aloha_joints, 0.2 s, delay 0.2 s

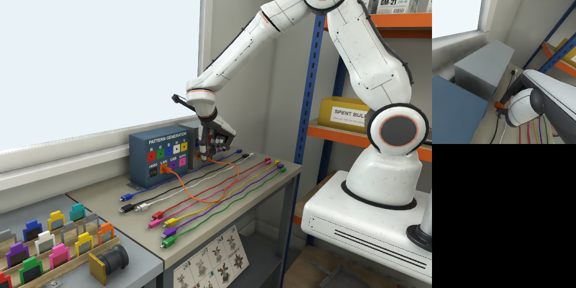R joints -14 28 108 -65 66 122, 619 -7 65, 17 1 -99, -2 -100 -1, 1, tips 23 51 176, 23 83 178, 10 64 89, -15 61 79, -31 59 72. Torso joints 486. Base. Camera 6 783 427, 56 -77 -30, -79 -60 6
[-0.245, 0.487, 1.893, -1.137, 1.149, 2.133, 0.01, 0.023, 0.051, 0.176, 0.023, 0.083, 0.178, 0.010, 0.064, 0.089, -0.015, 0.061, 0.079, -0.031, 0.059, 0.072, 0.486, 0.000, 0.000, 0.000]

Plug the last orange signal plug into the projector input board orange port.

[-0.239, 0.516, 1.845, -1.134, 1.161, 2.109, 0.00, 0.023, 0.062, 0.173, 0.024, 0.072, 0.174, 0.009, 0.065, 0.088, -0.015, 0.061, 0.079, -0.031, 0.059, 0.072, 0.486, 0.000, 0.000, 0.000]
